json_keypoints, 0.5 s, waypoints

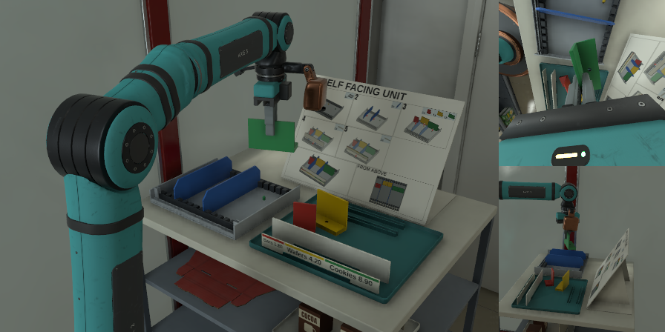R 648 210 215, 0 0 -100, 89 46 0, 4. Camera -188 -601 658, 62 66 -42, 72 -69 -2
{"arm": {"points": [647.4, 209.7, 335.2, 636.8, 204.0, 215.2, 658.4, 215.3, 215.2]}}

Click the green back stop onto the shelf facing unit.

{"arm": {"points": [647.4, 252.0, 257.5, 637.5, 250.8, 137.5, 657.7, 252.9, 137.5]}}
